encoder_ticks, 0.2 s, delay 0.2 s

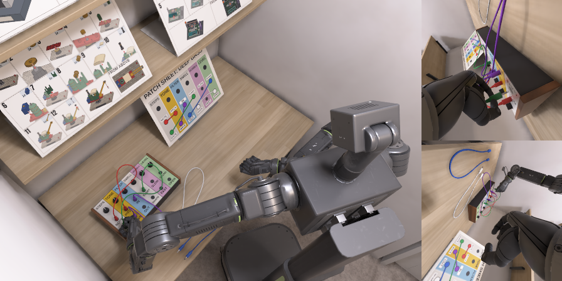R joints 56 20 -115 122 -35 -53 16, 336 124 980, 88 32 -36, -33 94 3, 12, tips 14 22 90, 14 57 92, 6 37 62, -9 33 56, -18 33 50. L joints 25 87 -115 75 -88 -71 119, 263 645 897, 66 63 -40, -70 71 -3, 2, tips 15 -28 90, 15 -47 92, 6 -38 53, -8 -36 47, -18 -35 42. Torso joints 841. Base. Camera -187 516 2187, 46 -21 -86, -32 -95 6
2688,2280,737,3431,1644,1443,2231,12,14,22,90,14,57,92,6,37,62,-9,33,56,-18,33,50,2336,3035,739,2901,1047,1235,3398,2,15,-28,90,15,-47,92,6,-38,53,-8,-36,47,-18,-35,42,841,0,0,2048

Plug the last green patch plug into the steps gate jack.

2688,2280,737,3431,1644,1443,2231,12,14,22,90,14,57,91,6,37,62,-9,33,56,-18,33,49,2332,3026,738,2892,1055,1228,3400,0,16,-37,86,17,-39,87,6,-38,53,-8,-36,46,-18,-35,42,841,0,0,2048
